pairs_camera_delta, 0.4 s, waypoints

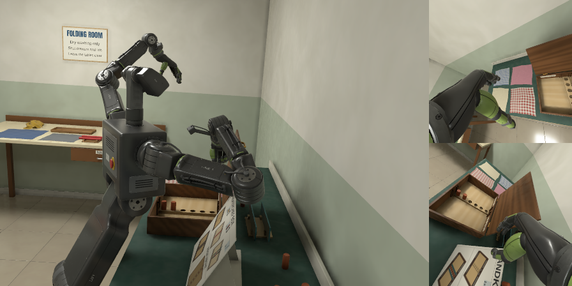R 4 103 1447, -6 97 24, 14 -23 96, 42, tips 15 18 124, 24 75 125, 6 75 125, -10 40 66, -21 39 60. L -233 -319 1910, -6 97 23, -88 5 -48, 96, tips 15 12 123, 21 -106 124, 4 -106 125, -13 -107 122, -28 -104 102. Base. Camera 777, 6 -97 -23

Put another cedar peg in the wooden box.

R: position x=+50 y=+20 z=-83 rotation rx=-0.2 ry=-3.3 rz=-0.5 grip=+1 thumb thumb_x=+0 thumb_y=+0 thumb_z=+0 index index_x=+0 index_y=+0 index_z=+0 middle middle_x=+0 middle_y=+1 middle_z=+0 little little_x=+0 little_y=+0 little_z=+0 | L: position x=+0 y=+0 z=-1 rotation rx=+0.1 ry=+0.0 rz=+0.1 | base forward=+0 left=+0 turn_left=+0.0
